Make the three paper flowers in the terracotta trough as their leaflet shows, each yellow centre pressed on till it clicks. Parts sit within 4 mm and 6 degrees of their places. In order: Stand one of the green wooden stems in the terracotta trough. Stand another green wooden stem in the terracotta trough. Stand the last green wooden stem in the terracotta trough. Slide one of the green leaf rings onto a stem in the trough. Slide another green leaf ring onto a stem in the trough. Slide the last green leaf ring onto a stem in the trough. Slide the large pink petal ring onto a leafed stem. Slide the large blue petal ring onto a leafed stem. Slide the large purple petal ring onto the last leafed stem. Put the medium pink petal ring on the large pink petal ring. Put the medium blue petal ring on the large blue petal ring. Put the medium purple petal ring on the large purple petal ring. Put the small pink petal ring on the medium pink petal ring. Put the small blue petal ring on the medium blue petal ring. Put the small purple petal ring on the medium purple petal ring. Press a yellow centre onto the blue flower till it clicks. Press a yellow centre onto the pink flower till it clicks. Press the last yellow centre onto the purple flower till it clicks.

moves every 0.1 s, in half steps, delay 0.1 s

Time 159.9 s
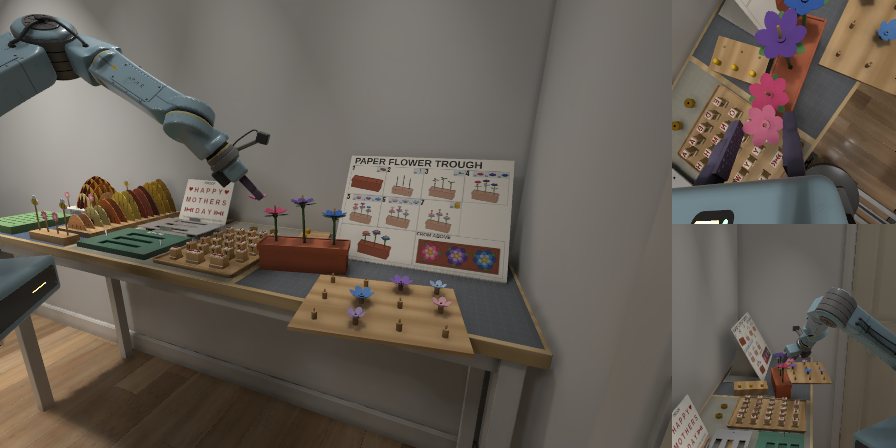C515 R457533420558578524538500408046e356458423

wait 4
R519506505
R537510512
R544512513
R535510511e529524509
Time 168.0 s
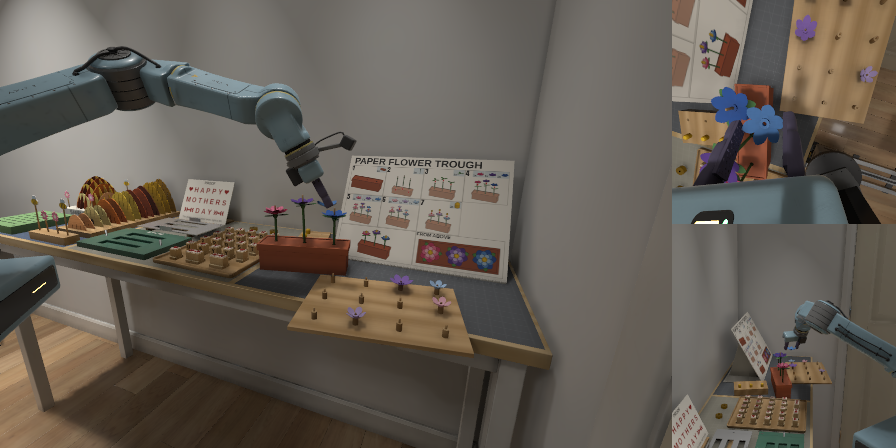C515 R494532407547588504508500400046e391473418

R487494523499506502500
R495500509
hold
hold
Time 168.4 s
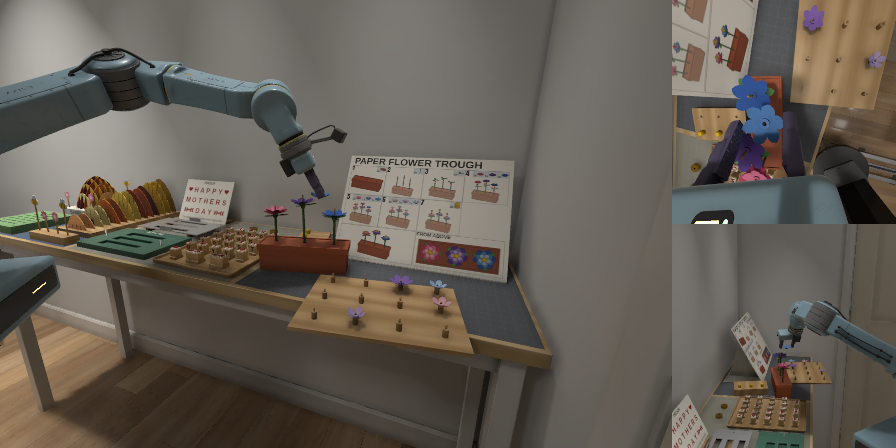C515 R492530411546589502504500400046e389474420

hold
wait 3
R515510513
R529522524
R534528528502502501500
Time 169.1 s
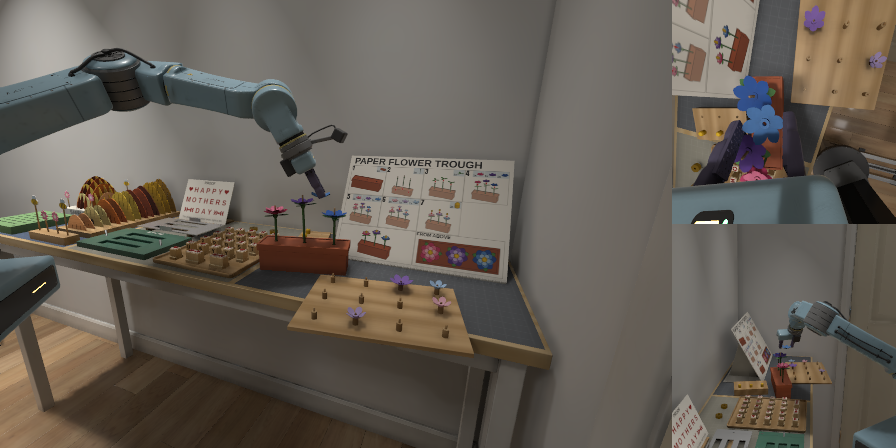C515 R494532413546589502505500400046e392477420

R529522524
R521514515
R511508509
R505506504
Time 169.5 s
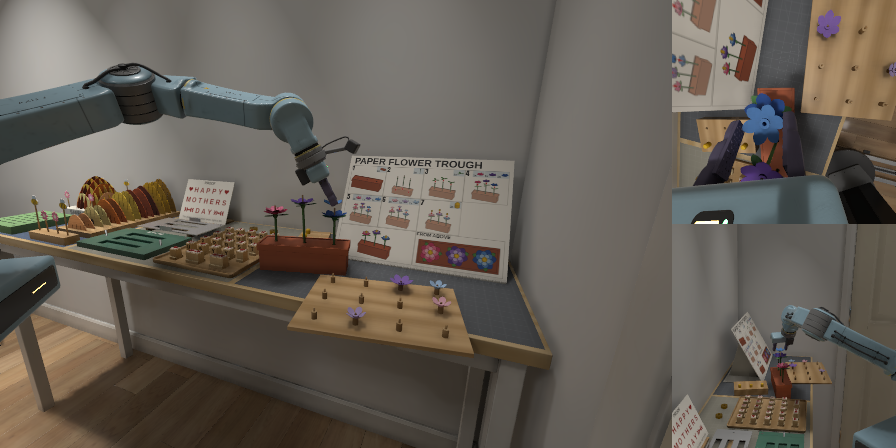C515 R500536417546589502504500400046e396481419

R502510501
R500514500
R500514500
R500516500
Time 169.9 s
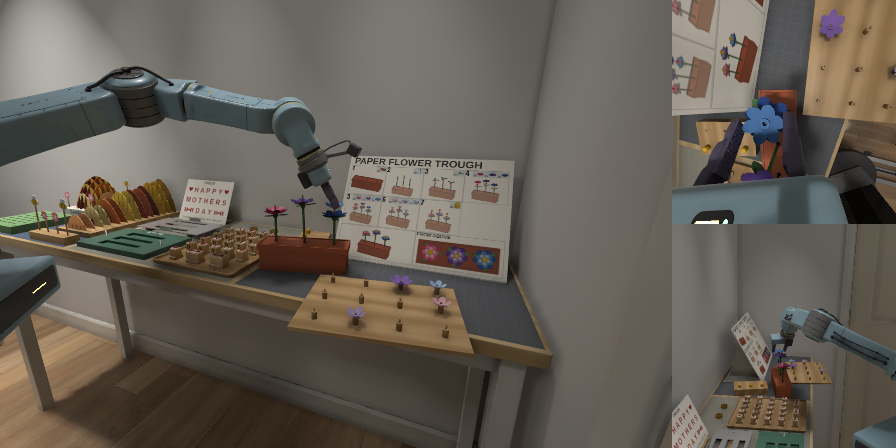C515 R500538418546589502504500400046e396482419

R501514498
R498508499
hold
R500500500
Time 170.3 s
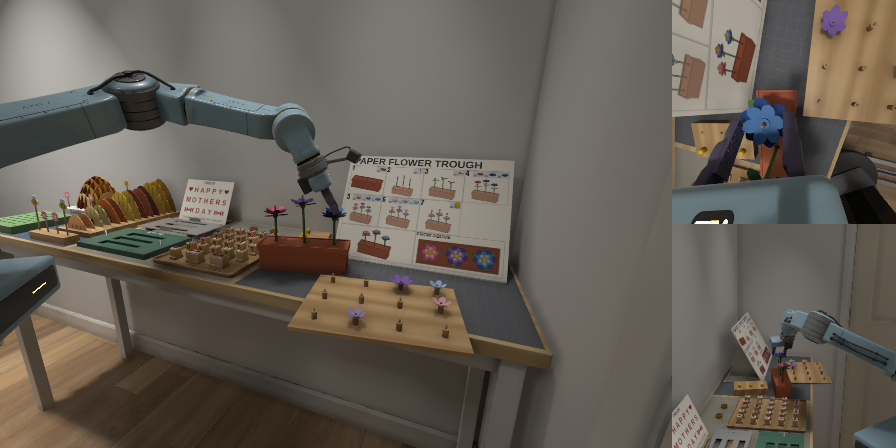C515 R500541417546589502504500400046e396483419

hold
hold
hold
R500500500500500500508
hold
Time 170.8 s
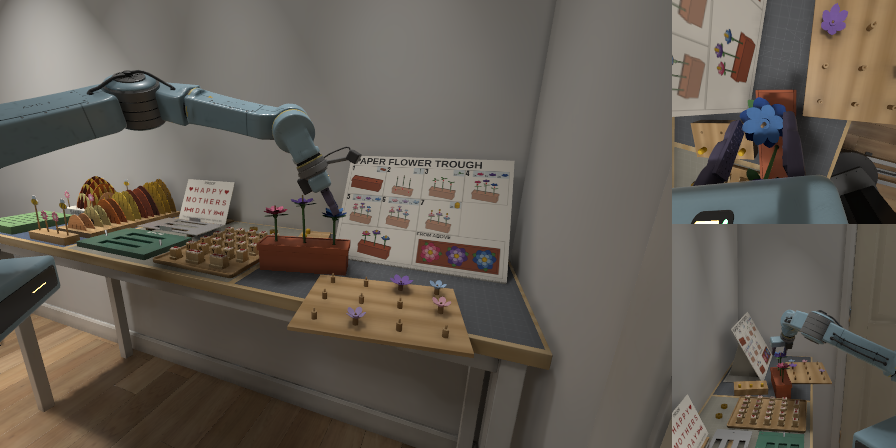C515 R500541417546589502504500400049e397483419

hold
hold
R500492500
R500480497500498497500
R511470486501496496500
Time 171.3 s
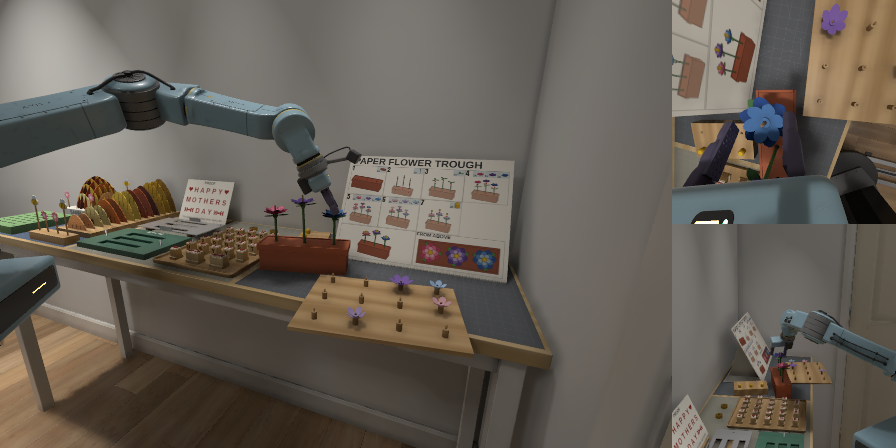C515 R500539417546589502504500400054e396482419

R531468471501492493500
R551480454502490491500
R565496442502488491500
R572516438500488490500
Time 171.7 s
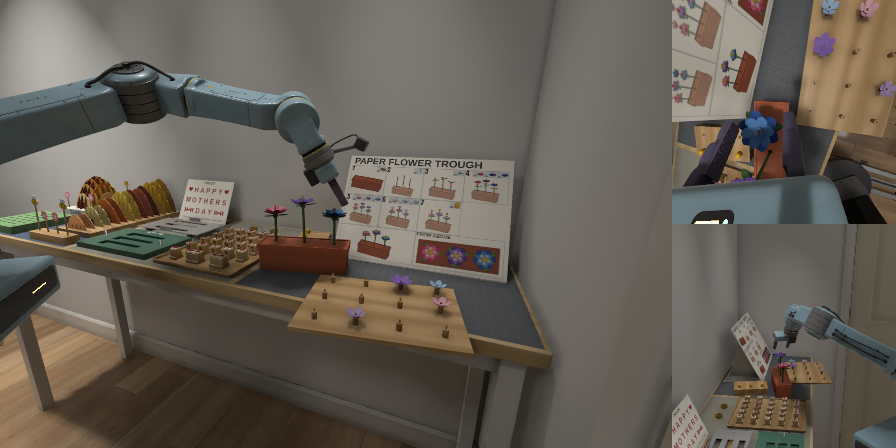C515 R508534410551586506510501401054e404480412

R569538438502488488500e560530459
R560556446503488490500e557540462
R555568452502488491500
R551574457502488491500
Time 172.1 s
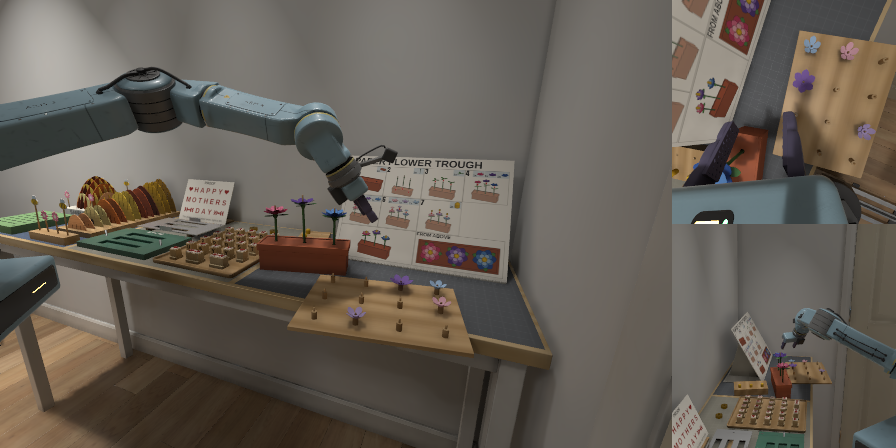C515 R522543397556582512519501402054e416488403

R547576458502490491500
R538568464501492493500
R531554471501492493500
R520534482501494496500
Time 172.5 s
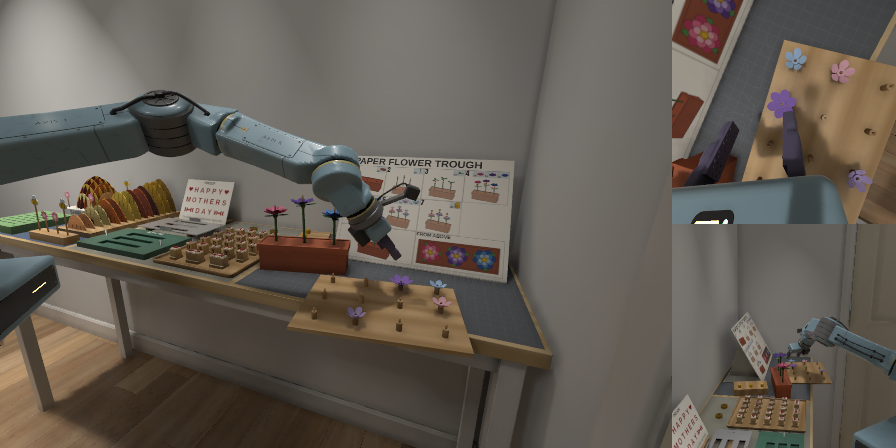C515 R532559389559579516527500404054e425498395

R510518490
R504508498501498498500
R501502498
R500498500500500500500
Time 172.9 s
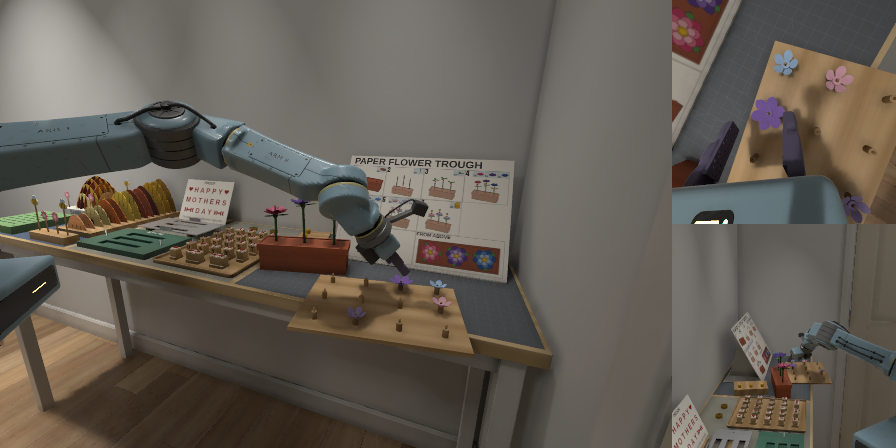C515 R534563387561577518529500404054e427500393

hold
R499500502
hold
R500500500
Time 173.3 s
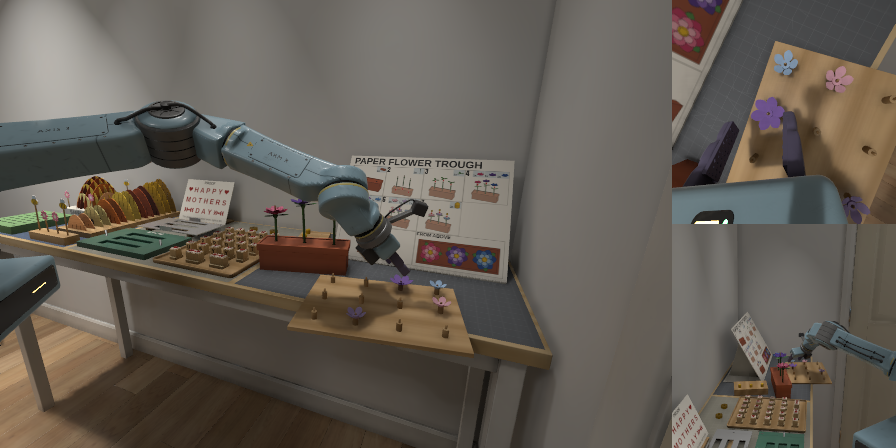C515 R534562387560578518529500404054e427500393

hold
hold
R510514500500500500503
R519528502500500500503
R516534503
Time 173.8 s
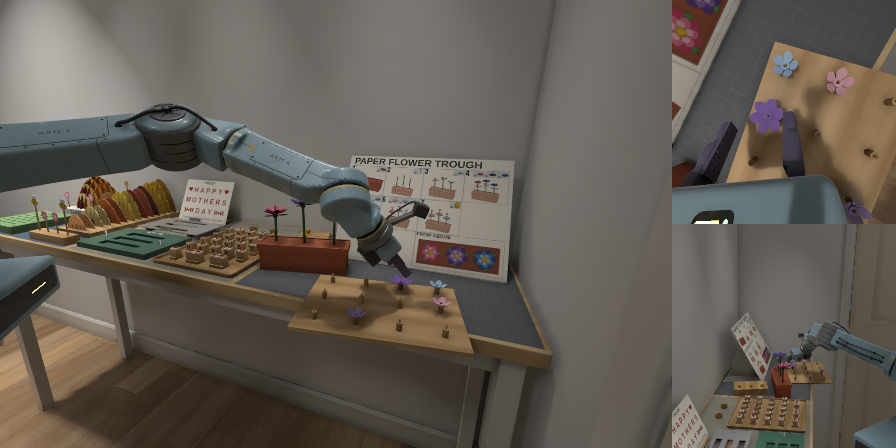C515 R536565387560578518529500404057e428503392

R509530502
R502520504
R499512507
hold
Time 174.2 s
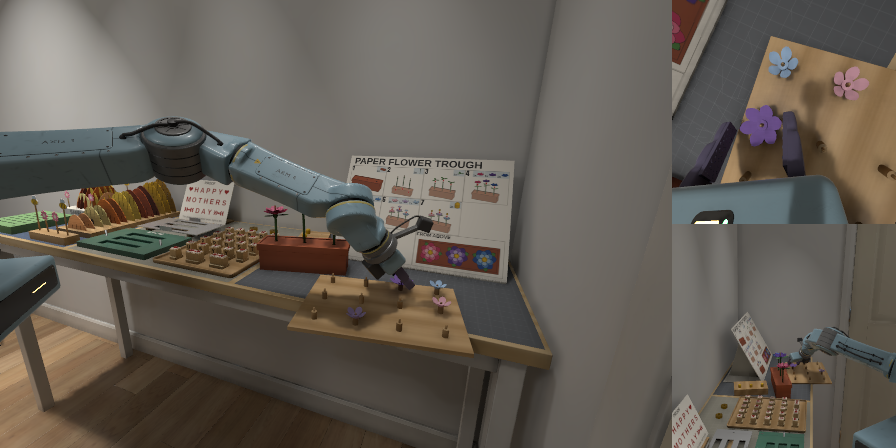C515 R537570388560578518529500404057e429507391

hold
hold
R500498500500500500489
hold
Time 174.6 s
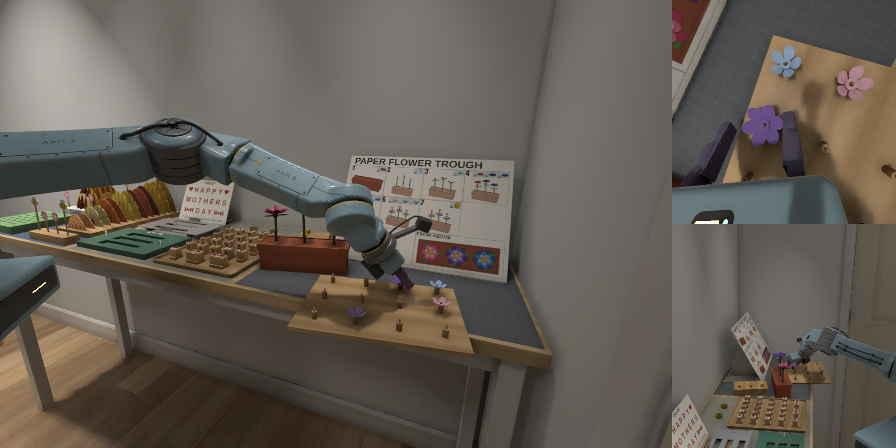C515 R537570389560578518529500404057e429507391

R500500500
hold
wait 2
R500488500
R497476500
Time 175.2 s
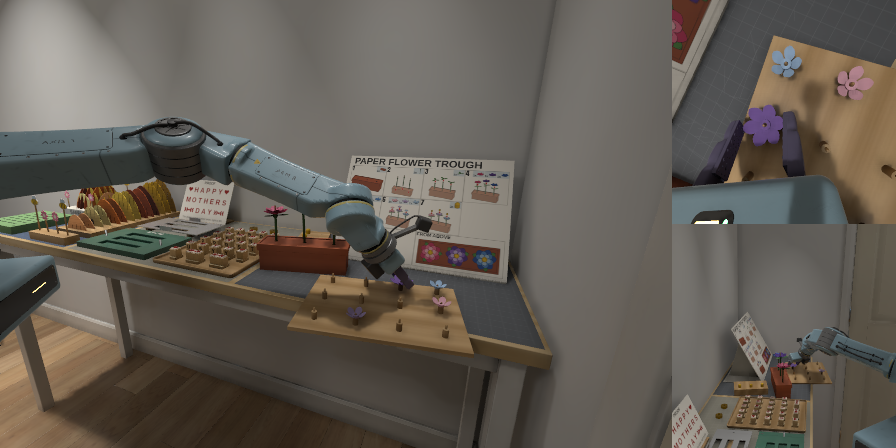C515 R537570389560578518529500404047e429506391

R486460504500496500500
R472450508500490500500
R453438516500488500500
R437432520500486500500e453422539
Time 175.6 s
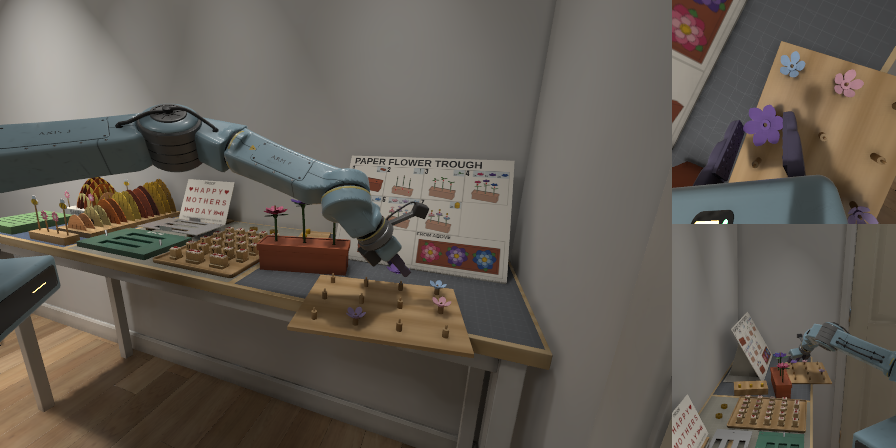C515 R533560390560577521533500406046e425495395

R428428521499484502500e445420538
R427428520499484502500
R428428521500484500500
R427430523498484499500
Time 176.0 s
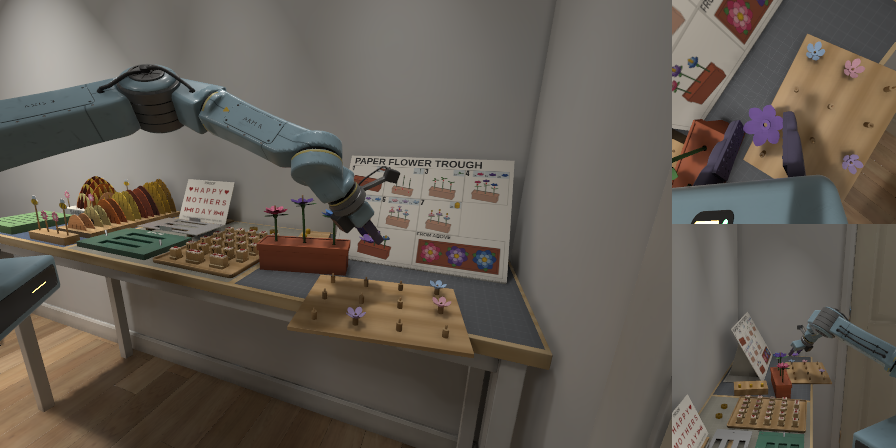C515 R517545395557577528544500410046e413478402

R424432526499484502500
R421440533499484502500
R417452541499484502500
R415462549500482500500e427452523
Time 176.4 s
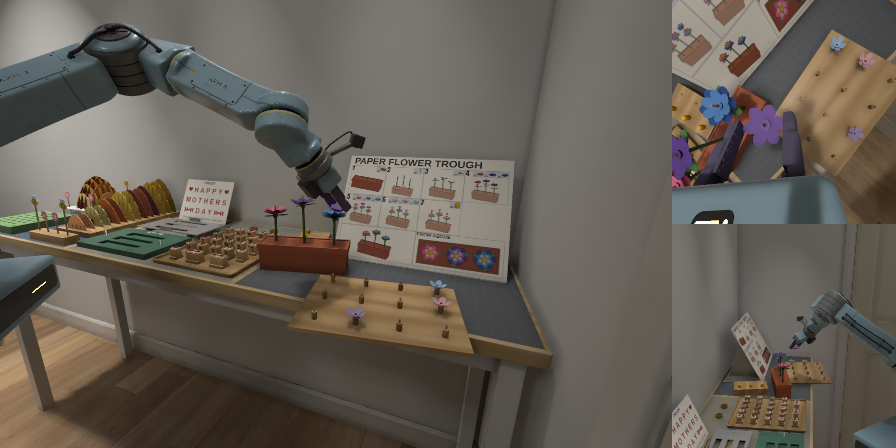C515 R500531401553577534555500416046e398463405

R416476555500484500500
R419488558499484502500
R434496549499488502500
R451500537500490500500
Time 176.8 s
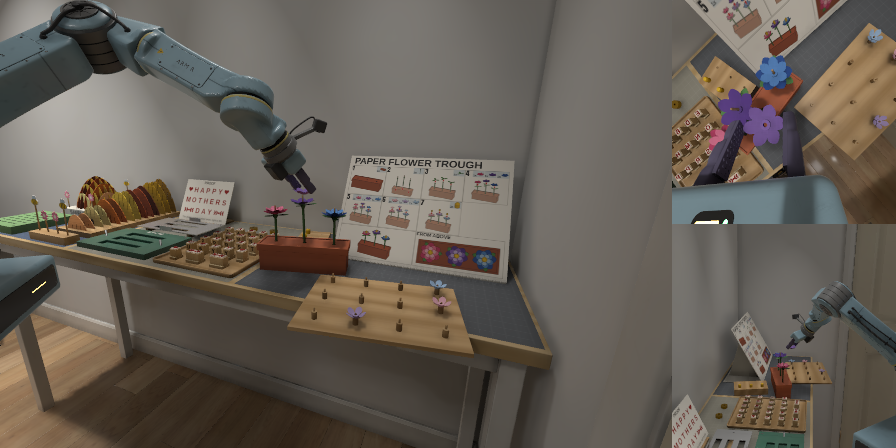C515 R482527413548578541565500424046e384455410

R472500524
R487500513
hold
R499500502
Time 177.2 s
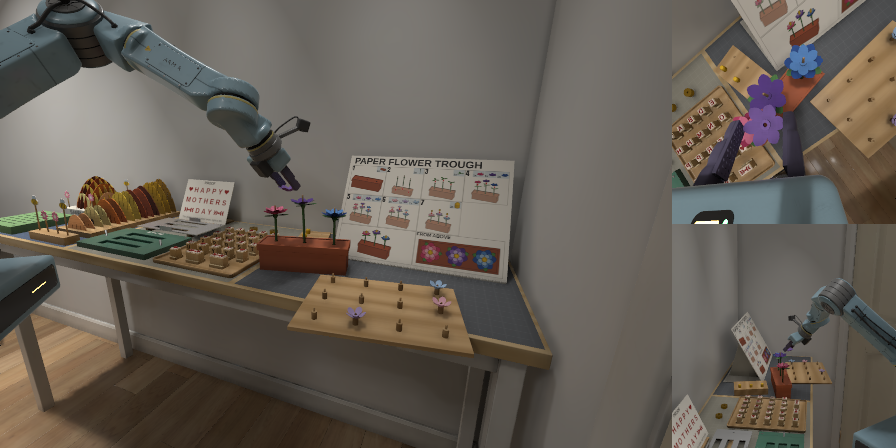C515 R477527417547577542567500426046e381454411

hold
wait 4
R513504513
R527508524
R531510528
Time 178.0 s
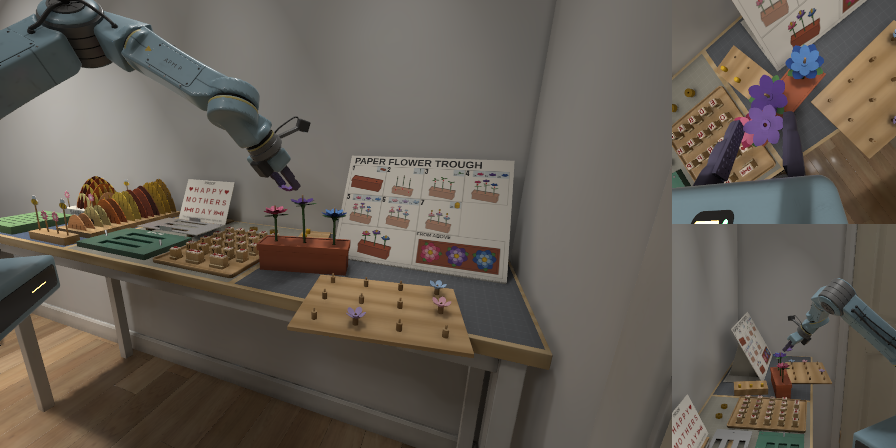C515 R479527419547578542567500426046e383456411

R528506523
R516504516
R509504508
R503504503
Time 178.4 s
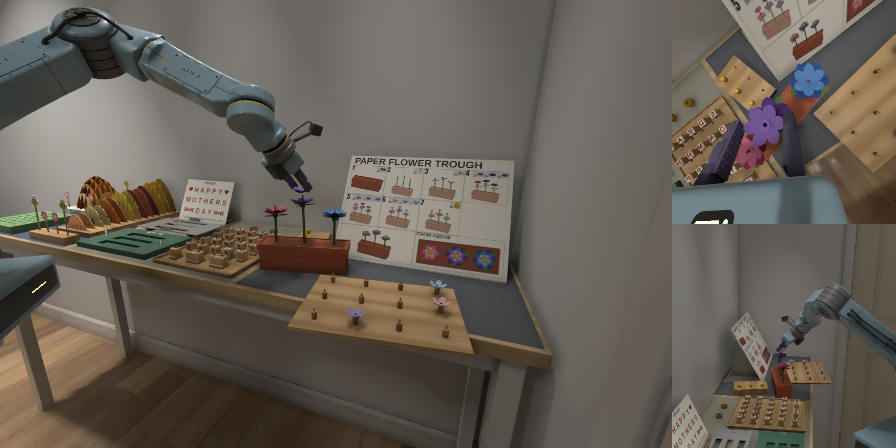C515 R484529423547578542567500426046e386459412

R503510500
R500514500
R498516499e502512507
R498516499e501512508
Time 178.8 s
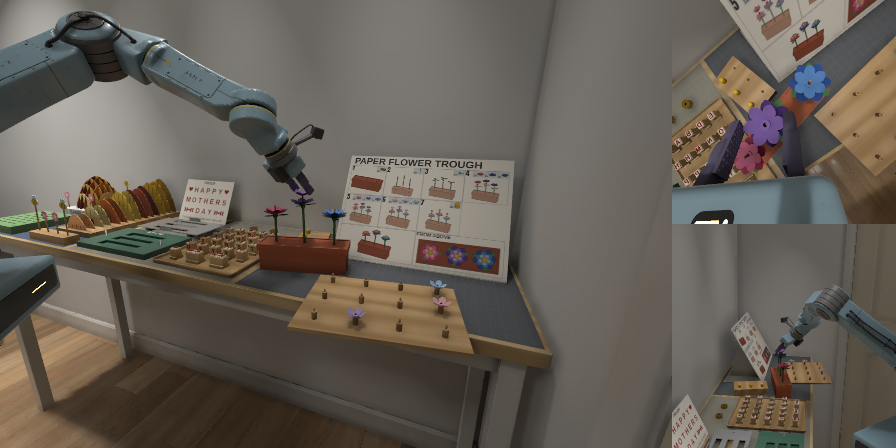C515 R484531423547578542567500426046e386461413

R500514500
hold
R500502500
hold
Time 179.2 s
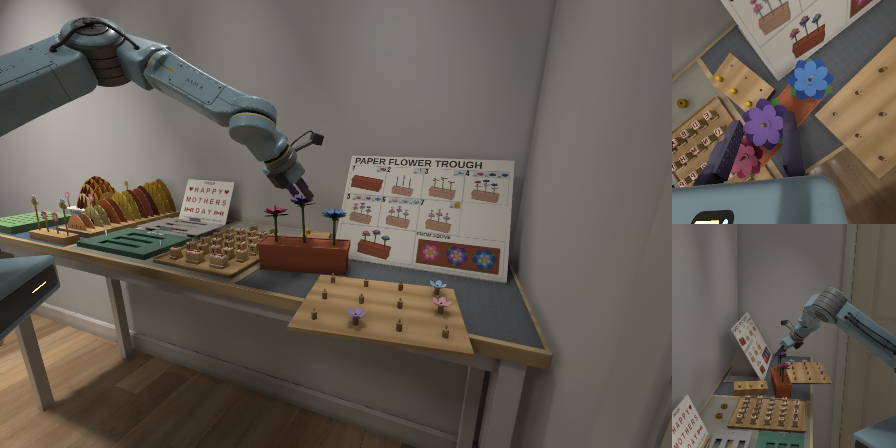C515 R484533423547578542567500426046e387462414

hold
R500500500500500500508
hold
hold
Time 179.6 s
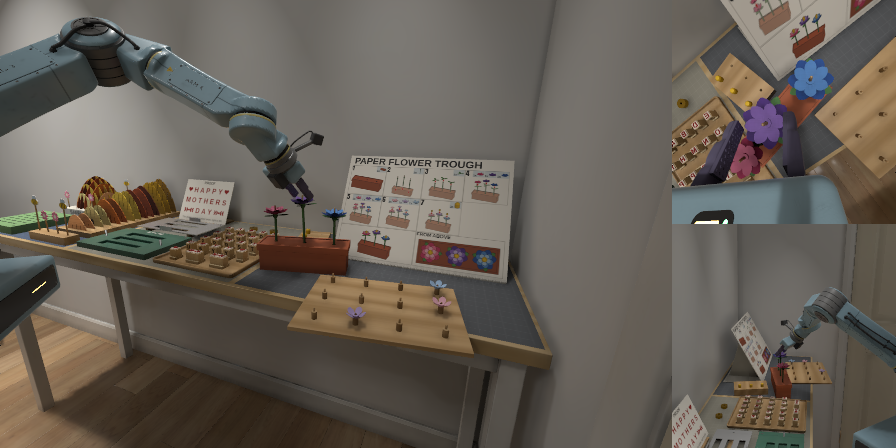C515 R484533423547578542567500426055e387462414

hold
R501492498500502500500
R503480497500504500500
R515466489501508498500
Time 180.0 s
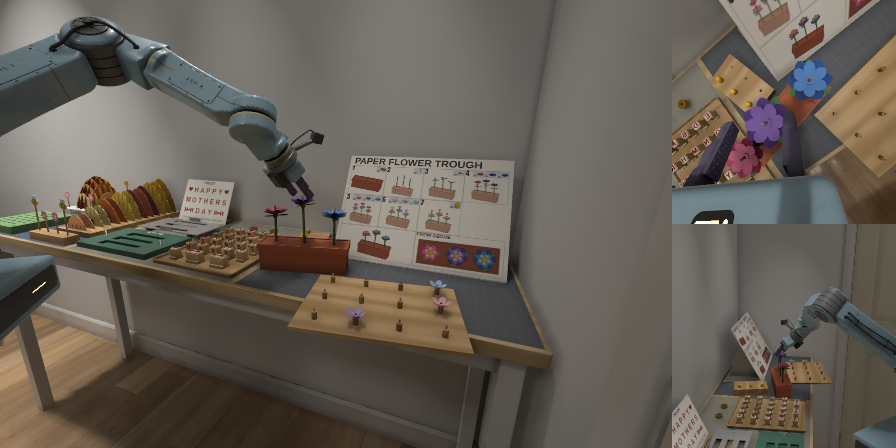C515 R484531423548578541566500425054e386461413

R532454474501512498500
R550464455501518498500
R565490442503522497500
R573518436501522496500
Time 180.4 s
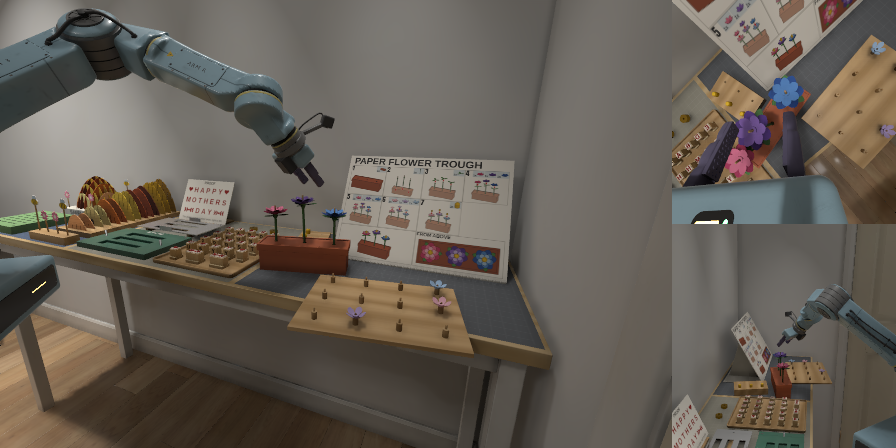C515 R494525414554576536556500417054e391461410

R573538436500518497500e563546487
R569548438501516498500e564552485
R568552439503516497500e562554481
R568552439503518497500
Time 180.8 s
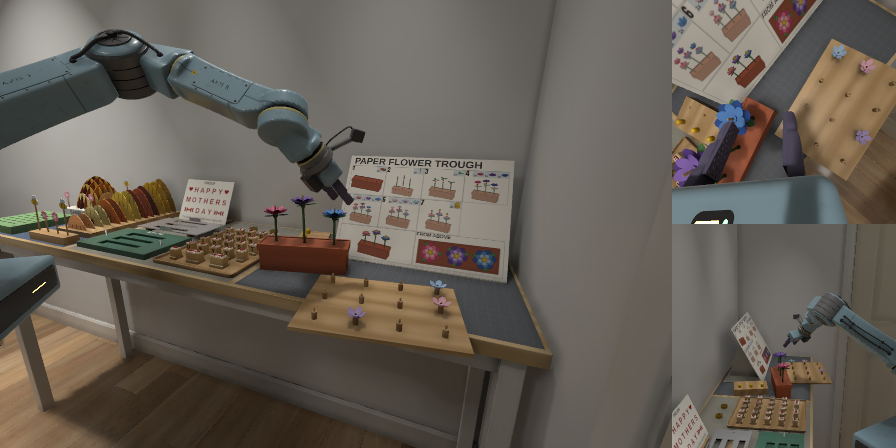C515 R510534400560575529544499410054e405472406

R568554439503518497500
R568554439501518496500
R565554440501520496500
R565554440501520498500
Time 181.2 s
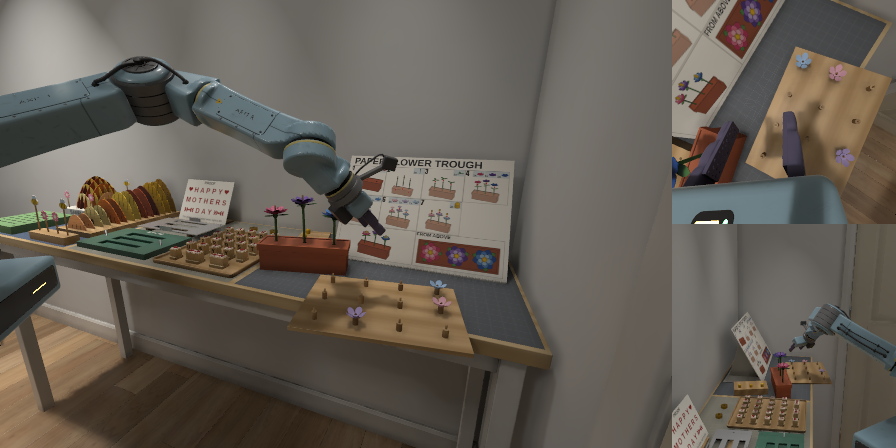C515 R525546387565573520531499405054e418484399

R568554439501518498500
R567552441501518496500
R563552443501518496500
R555544449503516497500
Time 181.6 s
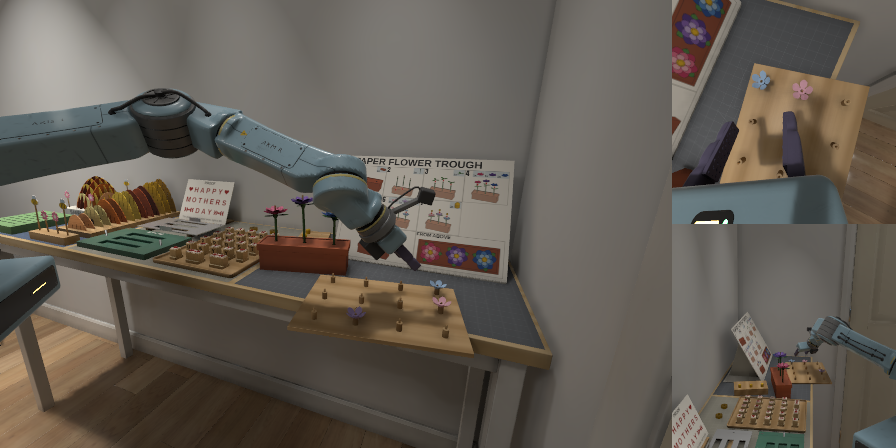C515 R539558374568572511517500401054e429499389

R544536459501512498500
R529522474500508497500
R516510487
R505502497
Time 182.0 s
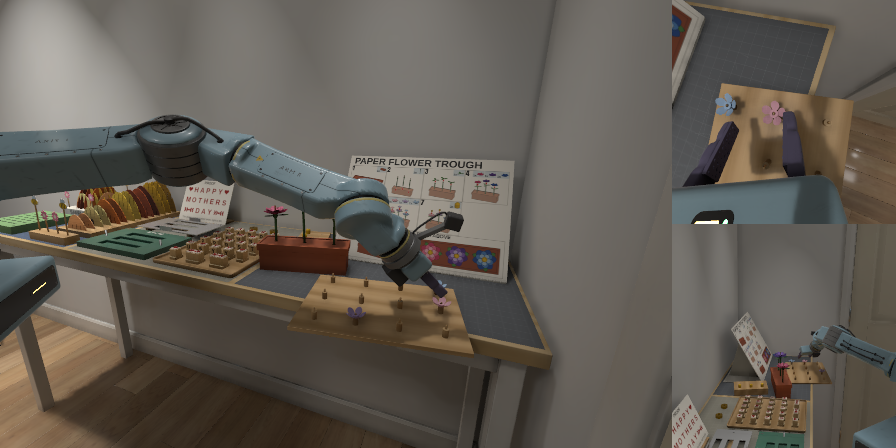C515 R546563368570571507510500401054e434507382

R503500500
hold
hold
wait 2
R509512502500500500487
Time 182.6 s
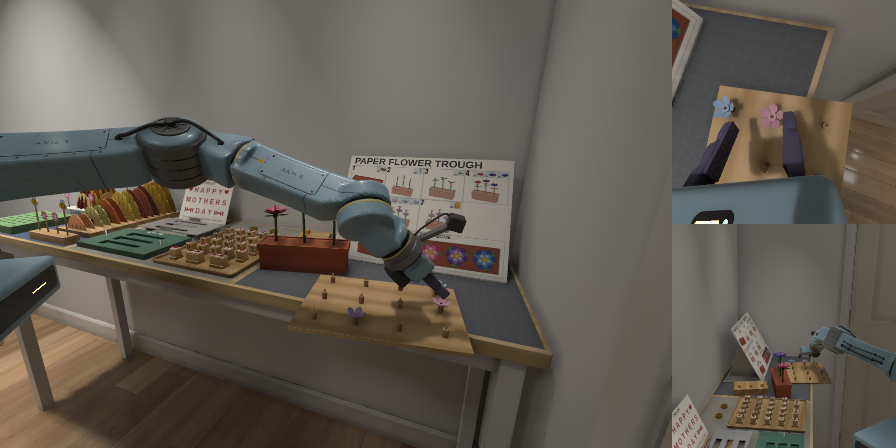C515 R546564367570571507510500401054e434507381

R517526501
R516536500
R510530500
R503520505
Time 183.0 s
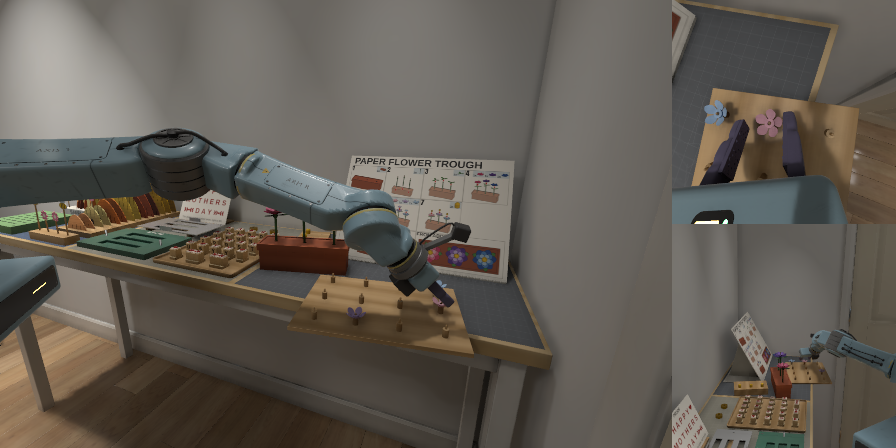C515 R549569368570571507510500401041e436514378

R501510506
hold
hold
hold
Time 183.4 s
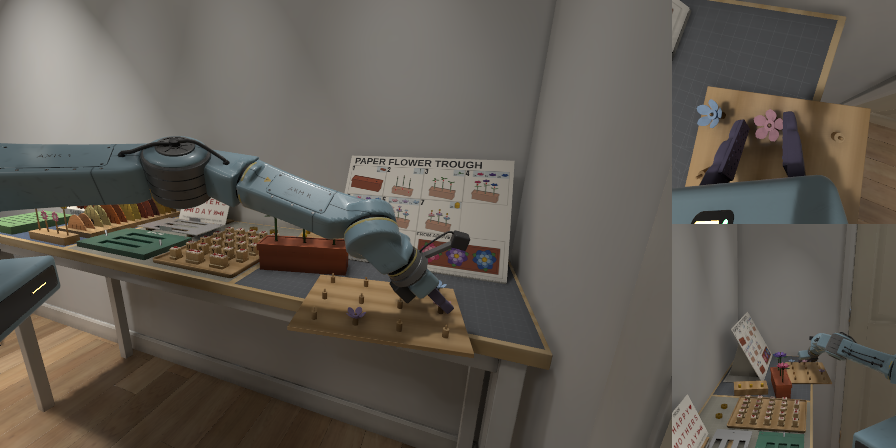C515 R549571369570571507510500401041e436515378

R500500500500500500490
hold
hold
hold
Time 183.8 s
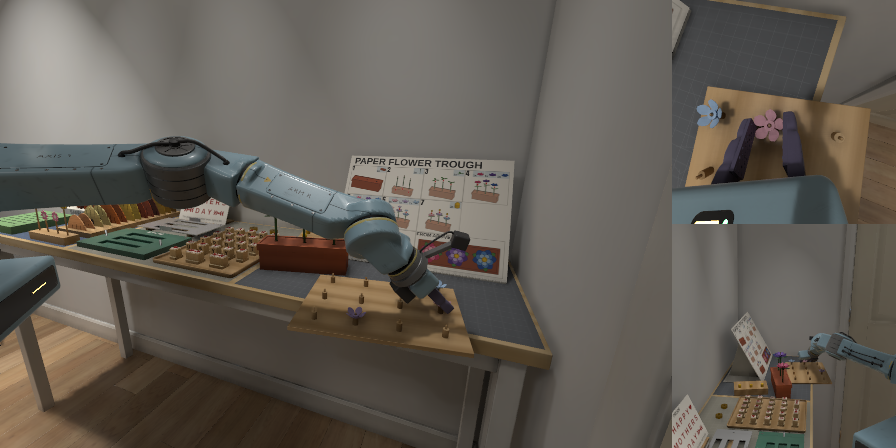C515 R549571369570571507510500401032e436515378

hold
hold
R500488500
R496476502
R481466510500498500500
